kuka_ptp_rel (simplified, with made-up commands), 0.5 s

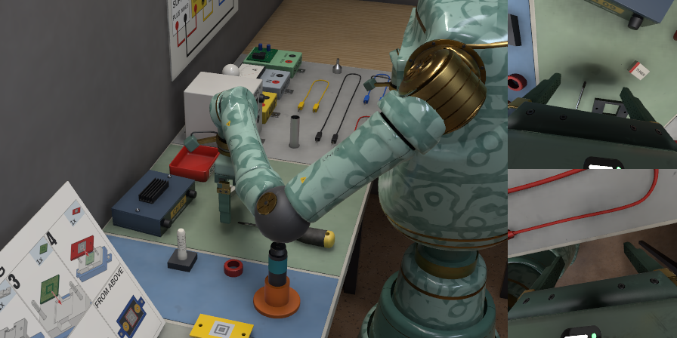R joints -28 -6 35 139 145 135 101, 148 -368 -8, 0 0 -100, 0 -100 0, 110. L joints 49 19 -59 98 95 -131 109, 432 84 49, 0 0 -100, 0 -100 0, 110. Torso joints 359. Base. Camera 56 1288 900, 23 -82 -52, -96 -27 1

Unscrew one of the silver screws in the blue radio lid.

L: PTP_REL {A1 3.69, A2 -1.97, A3 1.94, A4 -7.14, A5 0.73, A6 0.40, A7 -5.95}
L: GRIP(88.7)
